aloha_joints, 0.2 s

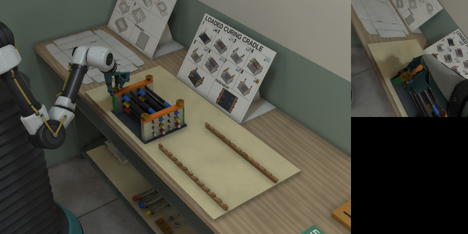R joints 2 25 131 31 -89 1, 416 -260 122, 1 1 -100, 95 31 1, 41, tips 15 20 124, 24 74 126, 7 78 126, -10 40 65, -22 38 59. Torso joints 348. Base. Camera -634 -1446 1138, 62 52 -59, 64 -77 0
[0.036, 0.436, 2.278, 0.535, -1.545, 0.024, 0.43, 0.015, 0.020, 0.124, 0.024, 0.074, 0.126, 0.007, 0.078, 0.126, -0.010, 0.040, 0.065, -0.022, 0.038, 0.059, 0.348, 0.000, 0.000, 0.000]

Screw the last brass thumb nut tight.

[0.068, 0.466, 2.311, 0.567, -1.593, 0.064, 0.76, 0.015, 0.004, 0.124, 0.024, 0.089, 0.125, 0.006, 0.094, 0.125, -0.010, 0.040, 0.065, -0.021, 0.039, 0.060, 0.348, 0.000, 0.000, 0.000]
